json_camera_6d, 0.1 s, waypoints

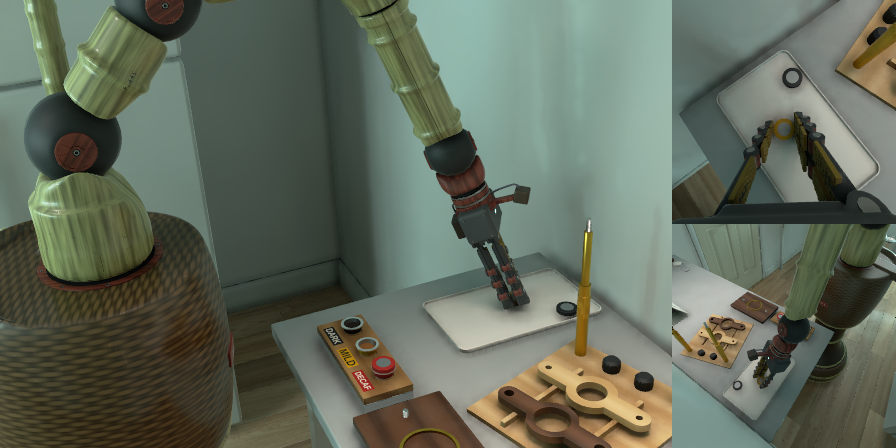R 308 112 1457, 44 84 33, -24 46 -85, 33. Camera 1584, -8 -89 -46
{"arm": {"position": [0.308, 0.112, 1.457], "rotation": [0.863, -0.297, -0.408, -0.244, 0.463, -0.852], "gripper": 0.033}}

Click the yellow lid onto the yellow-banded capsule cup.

{"arm": {"position": [0.307, 0.094, 1.448], "rotation": [0.864, -0.299, -0.405, -0.239, 0.465, -0.853], "gripper": 0.030}}
